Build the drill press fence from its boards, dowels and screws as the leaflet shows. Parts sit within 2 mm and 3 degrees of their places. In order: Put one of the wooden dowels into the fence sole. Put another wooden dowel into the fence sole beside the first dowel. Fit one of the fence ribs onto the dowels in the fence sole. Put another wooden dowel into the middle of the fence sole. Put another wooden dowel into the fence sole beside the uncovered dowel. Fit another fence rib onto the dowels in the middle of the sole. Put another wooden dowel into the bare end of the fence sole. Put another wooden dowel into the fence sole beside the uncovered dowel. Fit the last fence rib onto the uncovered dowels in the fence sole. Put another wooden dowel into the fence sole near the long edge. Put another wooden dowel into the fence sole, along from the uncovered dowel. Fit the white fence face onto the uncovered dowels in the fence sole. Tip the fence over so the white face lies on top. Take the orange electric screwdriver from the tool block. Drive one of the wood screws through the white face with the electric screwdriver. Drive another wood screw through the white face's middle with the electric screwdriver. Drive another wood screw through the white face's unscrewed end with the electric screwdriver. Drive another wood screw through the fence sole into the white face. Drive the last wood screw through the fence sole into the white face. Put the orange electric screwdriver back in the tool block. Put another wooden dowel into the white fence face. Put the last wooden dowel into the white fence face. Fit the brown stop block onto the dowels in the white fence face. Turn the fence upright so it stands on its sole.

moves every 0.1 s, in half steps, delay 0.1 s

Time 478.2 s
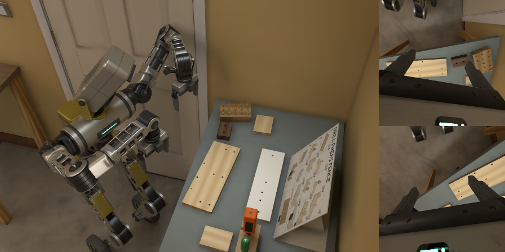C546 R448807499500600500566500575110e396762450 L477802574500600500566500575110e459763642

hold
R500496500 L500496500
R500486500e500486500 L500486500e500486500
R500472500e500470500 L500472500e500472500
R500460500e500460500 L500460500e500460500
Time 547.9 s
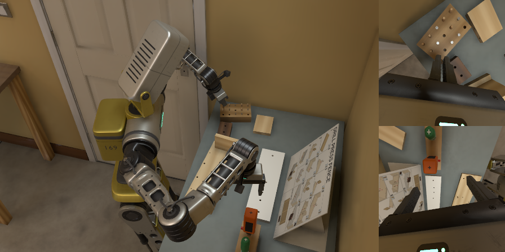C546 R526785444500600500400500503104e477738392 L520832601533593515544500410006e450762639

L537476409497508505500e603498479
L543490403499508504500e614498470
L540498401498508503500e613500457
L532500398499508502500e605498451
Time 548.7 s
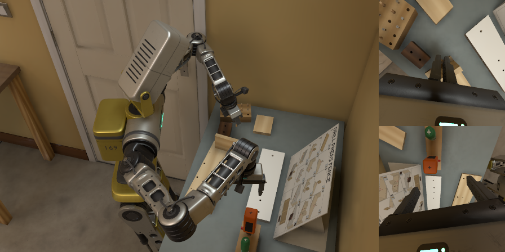C546 R526785444500600500400500503104e477738392 L532825558529595509531500405006e495762619

L458500403501510498500e565504428
L446500409501510498500e559500426
L437500415501510498500
L432502419501510498500
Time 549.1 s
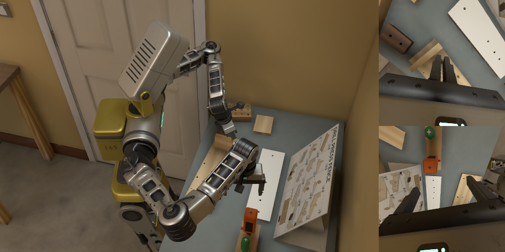C546 R526785444500600500400500503104e477738392 L525825540530595508525500403006e506763607

L431504420501508498500
L433512424500508497500
L442526433501510496500
L465558459501510496500
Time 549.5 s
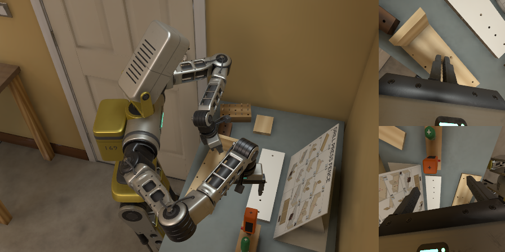C546 R526785444500600500400500503104e477738392 L510826523532594507519500402006e515767587

L487586484499510494500e499542473
L498582499499508494500e495538494
L502560501501506496500
L500532500
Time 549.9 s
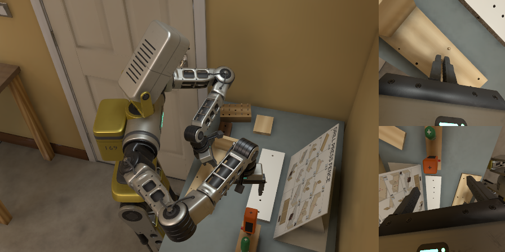C546 R526785444500600500400500503104e477738392 L506841518537593505512500401006e516775578

hold
hold
hold
hold
L500516500
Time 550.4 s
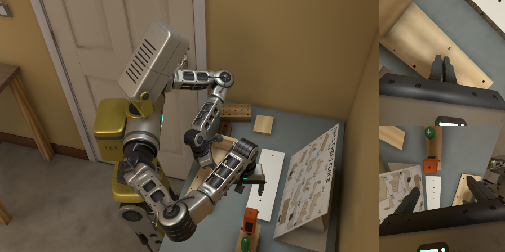C546 R526785444500600500400500503104e477738392 L505845518537593505511500401006e515778578

L500530500
L500528500
L500516500
L500510500
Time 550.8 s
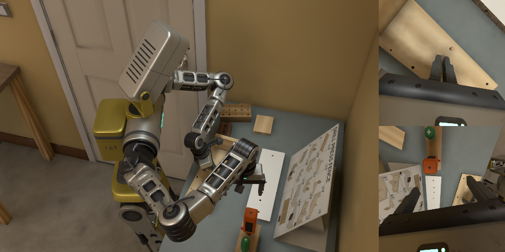C546 R526785444500600500400500503104e477738392 L506850518537593505511501401006e515781578

L500510500
L500510500
L500508500
L501506498498500499500
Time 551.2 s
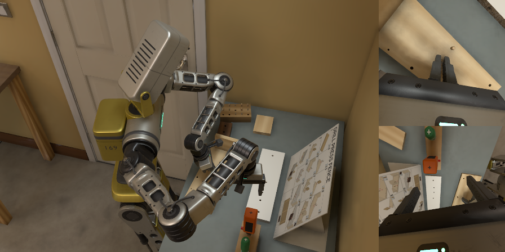C546 R526785444500600500400500503104e477738392 L505852518537593505511501401006e515781578

L503504500
hold
hold
L503510500
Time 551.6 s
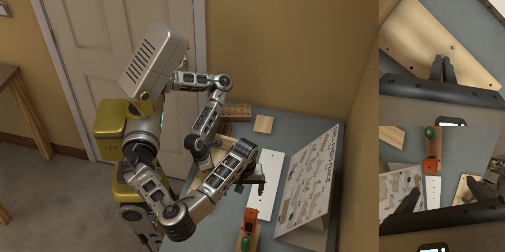C546 R526785444500600500400500503104e477738392 L505852518537593505511500401006e514782578

L503516500
L503522500
L503524500
L503522500
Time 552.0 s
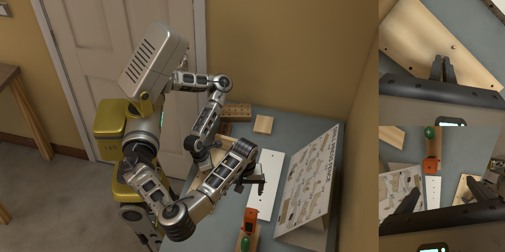C546 R525785444500600500400500503104e477738392 L505854518538592504511500401006e514783578

hold
hold
hold
L503508500
L503502500499502502516
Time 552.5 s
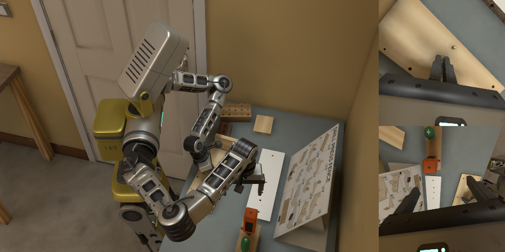C546 R525785444500600500400500503104e477738392 L505854518538592505511500401006e514783578

L503500500
L502498501499500502500
L500498500
L500494500
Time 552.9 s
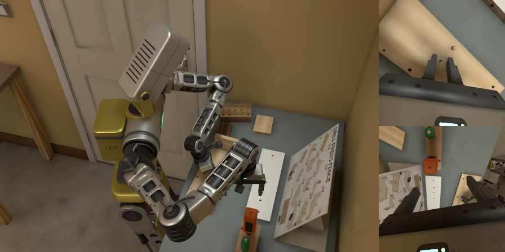C546 R526785444500600500400500503104e477738392 L505855518537593504511500401022e514783578

L500470500e507478497
L500446500
L500440500500494500500
L503442502502486501500
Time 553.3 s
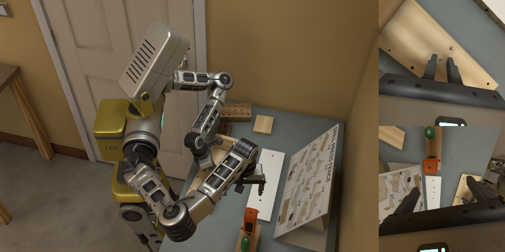C546 R526785444500600500400500503104e477738392 L506847518537593504511499401022e515778579

L525440510502480501500
L551440518500474500500
L577456527500470500500
L594476534500470500500e493472541
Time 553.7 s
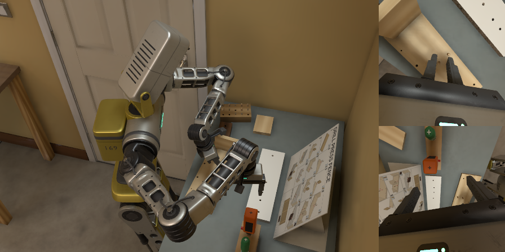C546 R526785444500600500400500503104e477738392 L513834520536593510527500404022e516771584

L600492535499472502500e491478540
L600498535499472502517e492488529
L598500542500472500500e493492520
L595500549498472499526
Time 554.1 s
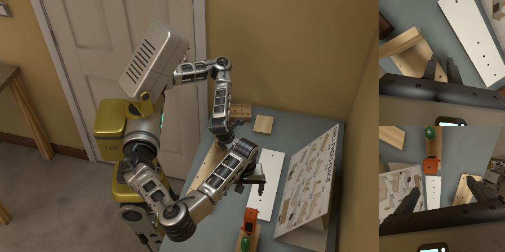C546 R526785444500600500400500503104e477738392 L531832527532593516545500411031e514768589

L588500559498472499500
L580502568500470500518
L568502577500470500500
L559502587500472500517
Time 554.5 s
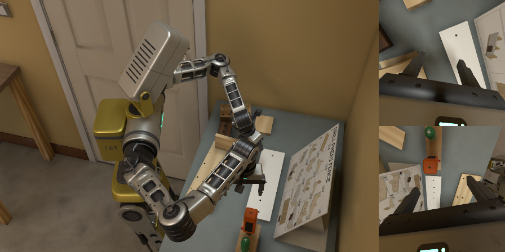C546 R526785444500600500400500503104e477738392 L550833539528594522563500422075e512768594

L547502596500472500500
L535502600498472499500
L526502603498472499500
L522504605500470500500e474494540
